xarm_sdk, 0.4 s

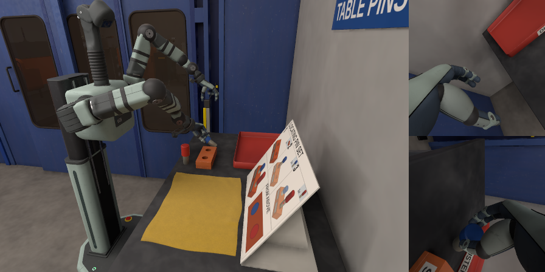R 468 190 50, 64 -7 -76, 9 100 -1, 28, tips 14 18 104, 20 57 105, 4 61 105, -9 36 47. L 447 421 206, -1 0 -100, -98 -20 1, 63, tips 13 -1 105, 20 -77 105, 5 -77 105, -8 -34 55. Base. Camera 697 -913 557, -19 90 -40, 98 20 -3
right.set_servo_cartesian([467.6, 189.5, 49.8, -179.3, 40.2, 175.0])
right.set_gripper_position(297)
right.move_thumb(13.5, 18.1, 104.3)
right.move_index(20.0, 56.5, 105.1)
right.move_middle(4.3, 61.1, 105.0)
right.move_ring(-8.6, 35.8, 47.2)
left.set_servo_cartesian([446.6, 421.3, 205.8, 179.6, 0.0, -78.7])
left.set_gripper_position(668)
left.move_thumb(12.7, -1.2, 104.7)
left.move_index(19.6, -76.9, 104.9)
left.move_middle(5.3, -77.5, 105.2)
left.move_ring(-8.5, -34.1, 55.5)
base.move(0.0, 0.0, 0.0)

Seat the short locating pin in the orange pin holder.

right.set_servo_cartesian([466.9, 189.5, 83.1, -179.3, 40.4, 175.0])
right.set_gripper_position(139)
right.move_thumb(16.2, 51.1, 91.3)
right.move_index(17.0, 37.0, 98.2)
right.move_middle(4.3, 45.1, 98.9)
right.move_ring(-8.6, 35.2, 47.3)
left.set_servo_cartesian([446.3, 421.1, 205.9, 179.6, 0.0, -78.7])
left.set_gripper_position(667)
left.move_thumb(12.8, -1.3, 104.1)
left.move_index(19.5, -76.9, 104.9)
left.move_middle(5.3, -77.7, 105.2)
left.move_ring(-8.5, -34.3, 55.6)
base.move(-0.2, -0.1, 0.0)
